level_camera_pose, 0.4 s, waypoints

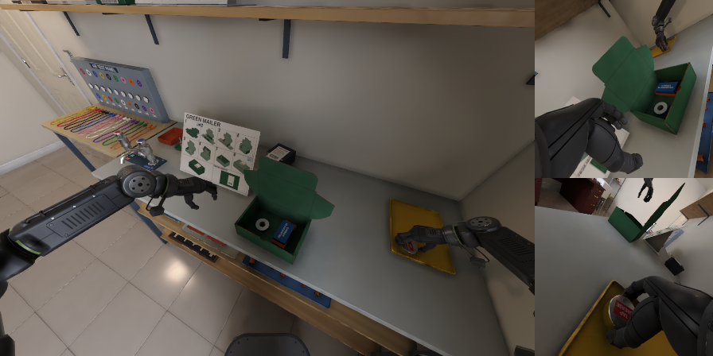R 518 635 281, -5 100 2, -90 -5 43, 52, tips 13 12 105, 20 75 106, 5 78 105, -8 34 54, -18 33 49. L -201 462 354, 14 99 10, -83 17 -53, 48, tips 13 -9 104, 18 -70 105, 3 -70 105, -11 -71 102, -23 -72 92. Base. Head 0 45. Camera 654, 0 71 71, 100 0 0
R630659320495600502410495543052t500500500i500500500m500500500r500500500l500500500 L450616339514599510417517447048t500500500i500500500m500500500r500500500l500500500 B500500500 E500500

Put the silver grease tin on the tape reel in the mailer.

R630659320495600502410495543034t501512498i500491500m500494500r500500495l501500496 Lt500501500
